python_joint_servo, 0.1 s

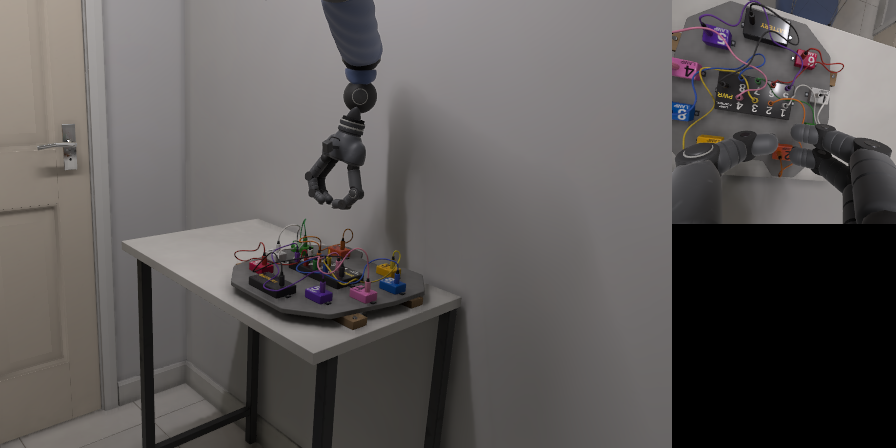R joints 87 54 -106 75 -74 15 36, 799 -521 1000, -11 18 -98, 26 95 15, 13, tips 0 -19 158, 15 17 160, -15 18 160. Torso joints 911. Base. Camera -452 -1096 1335, 88 39 -27, 42 -91 6
arm.servo_j([1.519, 0.937, -1.845, 1.305, -1.288, 0.253, 0.630])
arm.gripper.move(0.013)
arm.move_thumb(0.000, -0.019, 0.158)
arm.move_index(0.015, 0.017, 0.160)
arm.move_middle(-0.015, 0.018, 0.160)
torso.move(0.911)
base.move(0.000, 0.000, 0.000)

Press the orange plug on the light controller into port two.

arm.servo_j([1.548, 0.920, -1.919, 1.268, -1.291, 0.349, 0.985])
arm.move_index(0.015, 0.017, 0.159)
arm.move_middle(-0.015, 0.018, 0.161)
torso.move(0.912)
